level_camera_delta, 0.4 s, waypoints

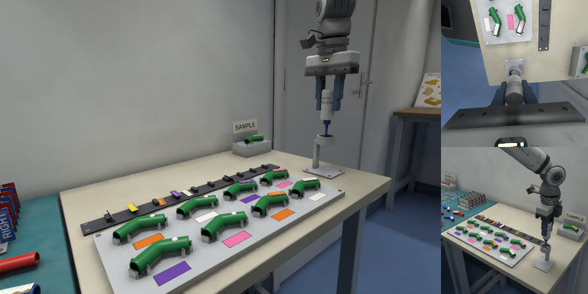R 266 59 602, 0 100 -1, -60 0 80, 31. Camera 235, -1 25 97, 100 4 0

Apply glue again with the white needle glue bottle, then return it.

R500552500500500500498
